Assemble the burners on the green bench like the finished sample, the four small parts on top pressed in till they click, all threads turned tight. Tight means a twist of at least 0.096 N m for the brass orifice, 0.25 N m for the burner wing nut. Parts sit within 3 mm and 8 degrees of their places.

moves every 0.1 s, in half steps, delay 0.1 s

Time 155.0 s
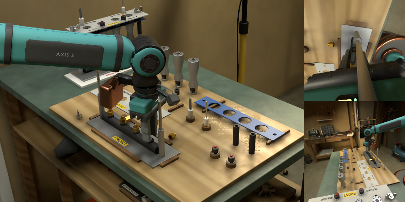C529 R491674517500600500460500408024

R498498501500546500486
R498496501500612500500
R497498499500634500500
R497496499500636500500
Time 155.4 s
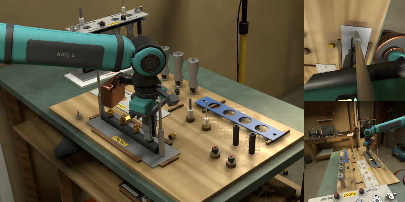C529 R492674517500600500438500421010

R497498499500628500500
R498498501500590500500
R497498499
hold
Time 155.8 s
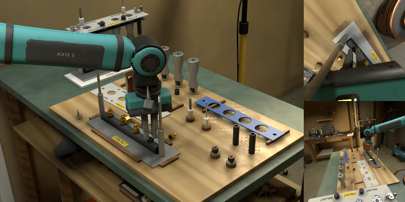C529 R491674517500600500402500479010

hold
hold
R498498501500502500514
R498498501500498500500
R498498501500468500500
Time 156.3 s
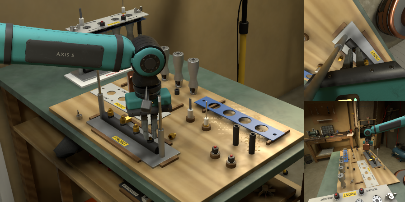C529 R491674517500600500402500481010

R498498501500432500500
R497496499500406500500
R497496499500398500500
R499496498500398500500
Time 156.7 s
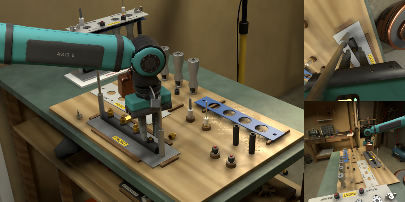C529 R491674517500600500413500451024

R500498500500398500500
R500498500500396500500
R498498501500410500500
R497498499500478500500
